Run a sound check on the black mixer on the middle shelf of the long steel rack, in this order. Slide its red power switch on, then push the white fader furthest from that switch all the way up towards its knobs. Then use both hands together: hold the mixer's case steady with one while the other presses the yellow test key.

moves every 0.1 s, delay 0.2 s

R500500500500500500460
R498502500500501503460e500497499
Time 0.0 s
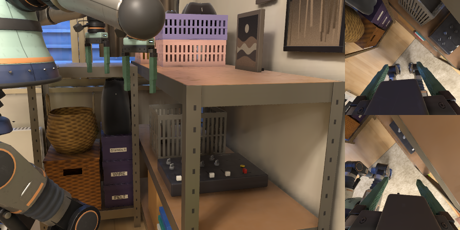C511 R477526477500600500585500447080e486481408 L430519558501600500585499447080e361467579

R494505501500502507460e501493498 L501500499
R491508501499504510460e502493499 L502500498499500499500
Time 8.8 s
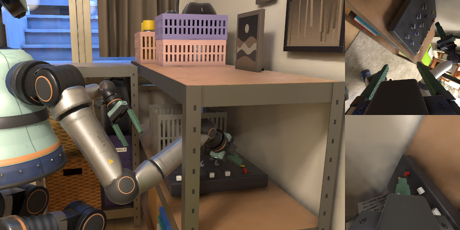C511 R558592508557562555458579454000e470580435 L466577531550571449565431467080e366549569

R504511502
R507505502
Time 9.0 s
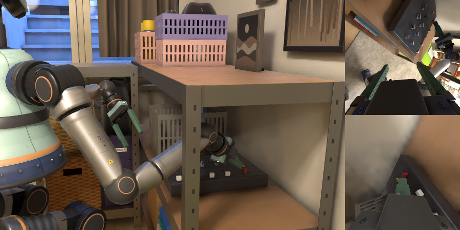C511 R559595508557562555458579454000e469580436 L465577531550571449565431467080e366549569

R509501502
R510501502
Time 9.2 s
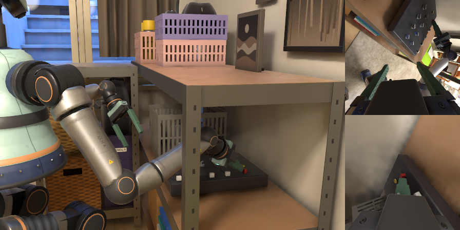C511 R560597509557562555458579454000e469580437 L466577531550571449565431467080e366549569

R510501502
R509501501
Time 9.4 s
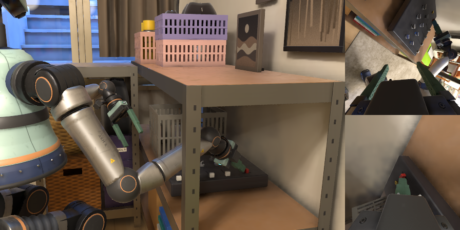C511 R562597509557562555458579454000e470580438 L465577531550571449565431467080e366549569

R506500501
R505499500
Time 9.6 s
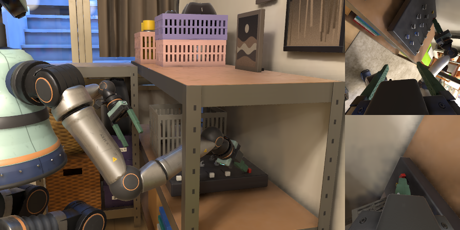C511 R563597510556562555458579454000e472579439 L465577531550571449565431467080e366549569

R501495500
R497490499
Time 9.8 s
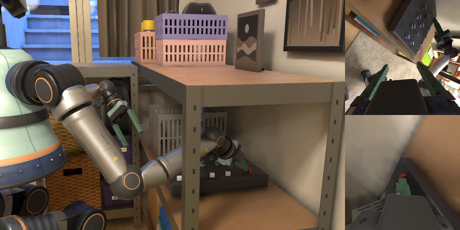C511 R564597510556562555458578454000e472579439 L465577531550571449565431467080e366549569

R491484498
R485483495
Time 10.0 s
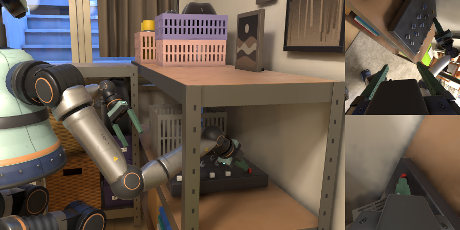C511 R564596510556562555458579454000e472578439 L466577531550571449565431467080e366549569

R473488489501499503500
R461495483501497507500
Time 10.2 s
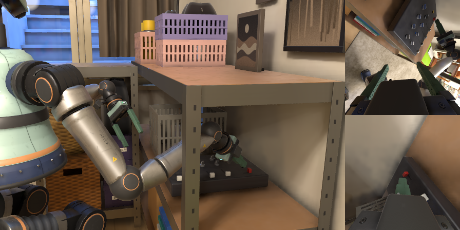C511 R561592509557562555458579454000e472579438 L466577531550571449565431467080e366549569

R454500479501496509500
R452501478502496509500
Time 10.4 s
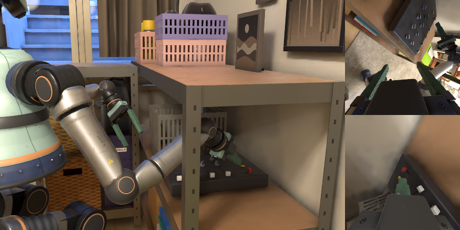C511 R555590506554563556457578455000e470580435 L466577531550571449565431467080e366549569

R451502479502496509500
R451502481501496509500e474502477
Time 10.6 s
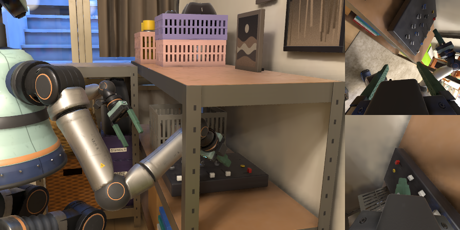C511 R545590501548566558453575454000e465581430 L466577531550571449565431467080e366549569

R453501484501497509500e476501479
R458501488501497509500e478501485
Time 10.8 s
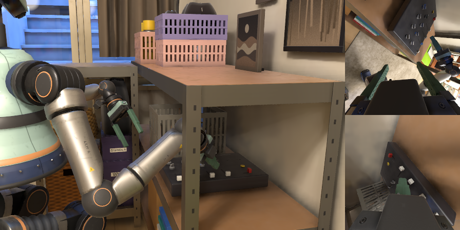C511 R534590497543568560449573454000e458582425 L466577531550571449565431467080e366549569

R463501490500497508500
R467500491500497507500
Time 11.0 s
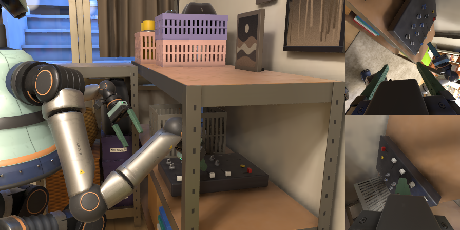C511 R524590494537570561446570453000e453583420 L465577531550571449565431467080e366550569

R473499492500498505500
R480499493500498504500
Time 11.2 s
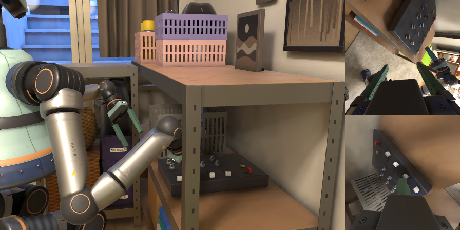C511 R517590491532572562443567452000e448583417 L465577531550571449565431467080e366549569

R489499496
R496500499
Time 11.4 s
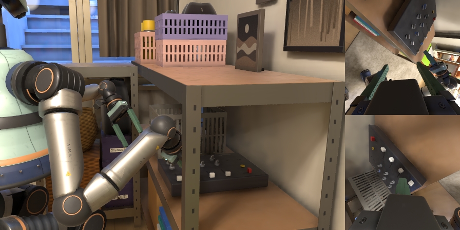C511 R511590490529573562442565451000e445583416 L466577531550571449565431467080e366549569

hold
hold
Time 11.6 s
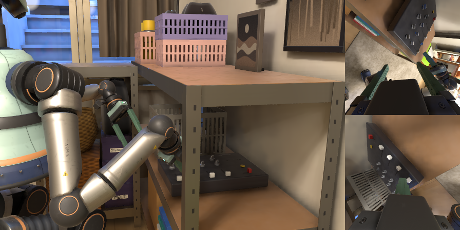C511 R510590489528573562441564451000e443582415 L465577531550571449565431467080e366549569

R501506499
R501513497
R501516497
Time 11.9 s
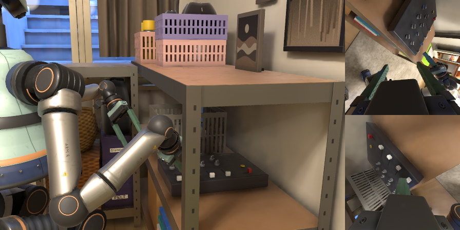C511 R509590489527573562441564451000e443582415 L465577531550571449565431467080e366549569

R501514499
R499510504
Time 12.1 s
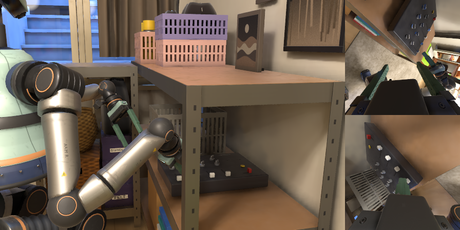C511 R510593488527573562441564450000e442583414 L465577531550571449565431467080e366549569

R498505509
R498502513
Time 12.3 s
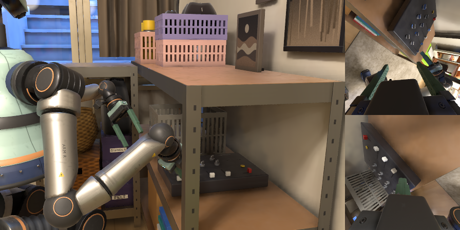C511 R510596488527573563441564450000e440583415 L465577531550571449565431467080e366549569

R497500515
R496500516
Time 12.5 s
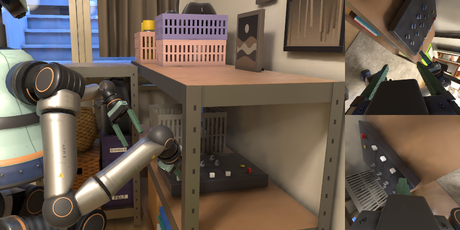C511 R509597490527573562441564450000e440584415 L465577531550571449565431467080e366549569

R496500517
R496500517
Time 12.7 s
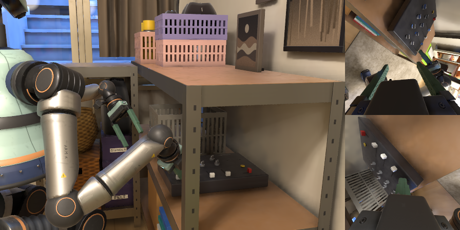C511 R509597493527573562441564451000e441584417 L465577531550571449565431467080e366549569

R496500516
R497500513
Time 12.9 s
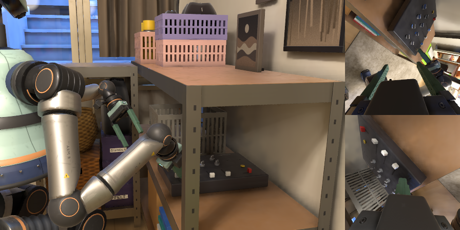C511 R508597497527573562441564450000e441585419 L465577531550571449565431467080e366549569

R497500510
hold
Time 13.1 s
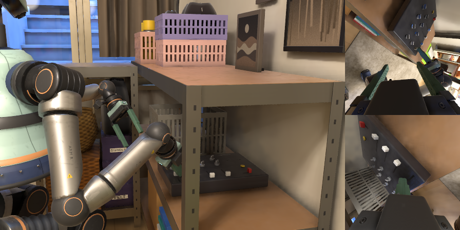C511 R507597500527573562441564450000e442586421 L465577531550571449565431467080e366549569

R499499503
R500495500
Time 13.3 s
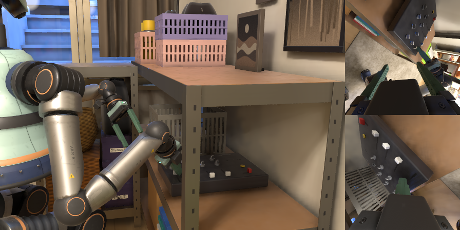C511 R507597502528573562441564450000e443586422 L465577531550571449565431467080e366549569

R501489497
R505483494
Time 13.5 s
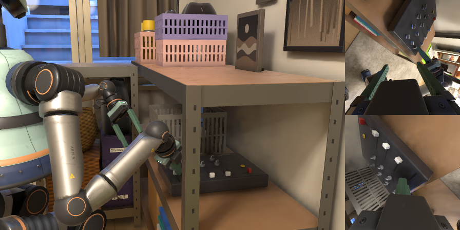C511 R507597502528574562441564450000e443586422 L466577531550571449565431467080e366549569

R511482496
R525490505500504498500
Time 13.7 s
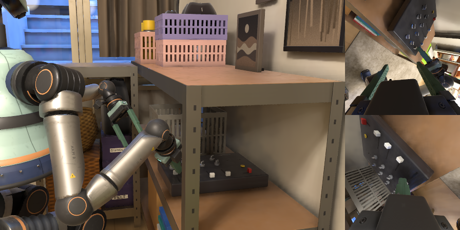C511 R507595501527573562441564450000e444586422 L465577531550571449565431467080e366549569

R538501512499507495500 L502501500
R545505515498509493500 L510503502500499499500
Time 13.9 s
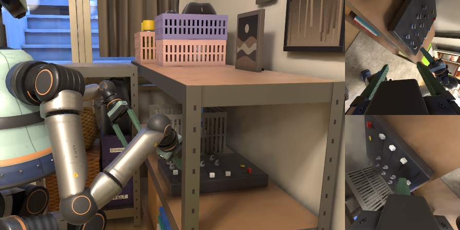C511 R509591501527573562441564451000e448585422 L465577531550571449565431467080e366549569

R548505515498510492500 L518504504500498497500
R548504516498510492500 L526506506501497495500e513499492
